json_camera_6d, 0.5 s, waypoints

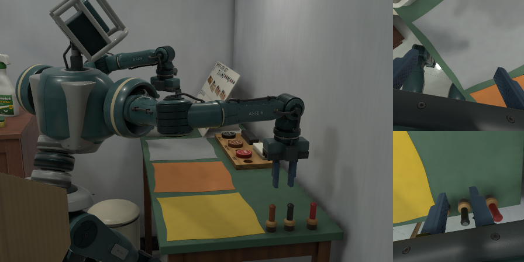R 232 138 1217, -1 95 30, 98 -4 17, 32. L -121 -87 1760, -1 96 29, 82 17 -54, 110. Base. Camera 584, 1 -96 -29
{"right": {"position": [0.232, 0.138, 1.217], "rotation": [-0.176, -0.299, 0.938, 0.984, -0.042, 0.171], "gripper": 0.032}, "left": {"position": [-0.121, -0.087, 1.760], "rotation": [0.570, -0.232, 0.788, 0.822, 0.174, -0.543], "gripper": 0.110}, "base": [0.000, 0.000, 0.000]}

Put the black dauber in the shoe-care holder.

{"right": {"position": [0.242, 0.163, 1.156], "rotation": [-0.176, -0.295, 0.939, 0.984, -0.043, 0.171], "gripper": 0.032}, "left": {"position": [-0.121, -0.087, 1.760], "rotation": [0.570, -0.233, 0.788, 0.822, 0.174, -0.542], "gripper": 0.110}, "base": [0.000, 0.000, 0.000]}
